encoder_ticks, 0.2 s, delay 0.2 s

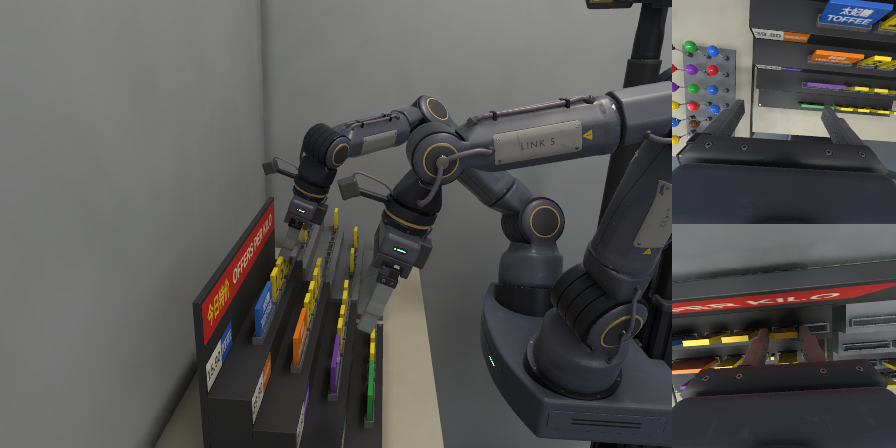R joints -11 51 39 67 -60 75 54, 592 18 217, 34 0 -94, -1 -100 0, 42. L joints 19 -3 12 102 -18 59 -5, 424 333 274, 34 0 -94, 0 -100 0, 107. Torso joints 473. Base. Camera 421 1008 620, 7 -94 -33, -100 -8 2
1917,2628,2491,2807,1364,2904,2662,42,2269,2008,2185,3210,1845,2724,1992,107,473,0,0,2048

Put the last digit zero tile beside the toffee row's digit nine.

1927,2563,2527,2830,1388,2956,2656,42,2269,2008,2185,3210,1844,2723,1992,107,473,0,0,2048
